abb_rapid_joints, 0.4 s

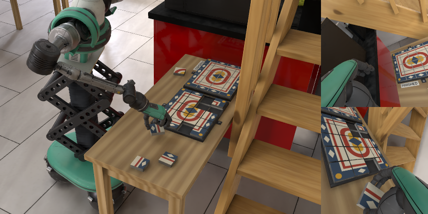R joints 36 103 -54 117 96 -23 -6, 431 -392 64, 1 5 -100, 94 33 3, 51, tips 15 13 124, 24 79 126, 6 79 126, -10 42 57, -21 41 52. L joints 85 61 -33 114 72 -107 39, 478 275 382, 0 0 -100, -100 0 0, 96, tips 15 12 123, 21 -106 124, 4 -106 125, -13 -107 122, -28 -104 102. Torso joints 211. Camera 625 -1619 1081, -12 79 -60, 99 15 1
T_ROB_R: MoveAbsJ [36.5,103.4,-54.2,116.8,96.4,-22.6,-6.1], vmax, fine, tool0;
T_ROB_R: g_MoveTo 51.4;
T_ROB_R: Set_thumb [14.6,12.9,124.4];
T_ROB_R: Set_index [24.1,79.3,125.8];
T_ROB_R: Set_middle [6.5,79.2,125.5];
T_ROB_R: Set_ring [-9.8,41.7,57.0];
T_ROB_R: Set_little [-21.5,41.0,51.6];
T_ROB_L: MoveAbsJ [84.5,60.7,-33.0,114.4,72.3,-106.8,39.1], vmax, fine, tool0;
T_ROB_L: g_MoveTo 96.0;
T_ROB_L: Set_thumb [15.1,12.0,123.1];
T_ROB_L: Set_index [21.1,-105.7,124.2];
T_ROB_L: Set_middle [4.0,-106.2,125.3];
T_ROB_L: Set_ring [-12.5,-106.9,121.5];
T_ROB_L: Set_little [-28.1,-104.4,102.2];
Set_torso [210.9];

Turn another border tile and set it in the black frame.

T_ROB_R: MoveAbsJ [45.7,78.4,-48.3,93.7,114.8,-50.4,-54.2], vmax, fine, tool0;
T_ROB_R: g_MoveTo 35.1;
T_ROB_R: Set_thumb [16.6,42.5,118.4];
T_ROB_R: Set_index [22.1,65.3,122.8];
T_ROB_R: Set_middle [5.5,64.2,121.5];
T_ROB_R: Set_ring [-10.6,42.3,56.6];
T_ROB_R: Set_little [-21.2,41.4,51.3];
T_ROB_L: MoveAbsJ [84.5,60.7,-33.0,114.3,72.4,-106.8,39.0], vmax, fine, tool0;
